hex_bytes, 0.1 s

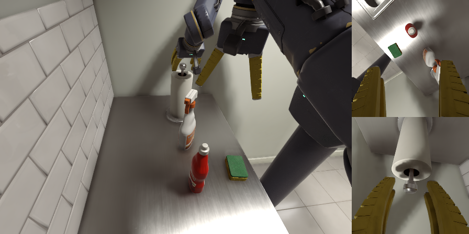R 47 296 696, -12 79 60, -98 0 -19, 65. L 141 214 370, 0 100 0, -93 0 38, 110. Camera 1486, 3 65 76, 100 -5 0

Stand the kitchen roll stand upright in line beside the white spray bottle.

7DD8397158008008000C98017FF80080080080000E
